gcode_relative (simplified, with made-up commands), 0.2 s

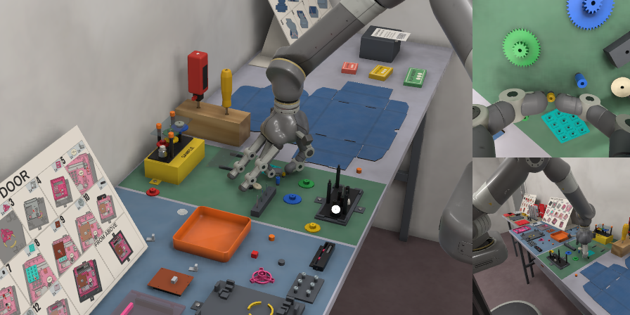R 601 -138 11, 0 0 -100, 58 81 0, 7, tips 0 -16 158, 30 125 157, 0 14 160, -30 125 157. Base. Camera -36 1360 1002, 39 -77 -50, -89 -46 1

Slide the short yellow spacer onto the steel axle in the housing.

G91 G1 X0.0 Y0.0 Z0.0 A0.0 B0.0 C0.0 S0.0
M100 (thumb) 0.0 2.6 0.0
M100 (middle) 0.0 -3.8 0.1
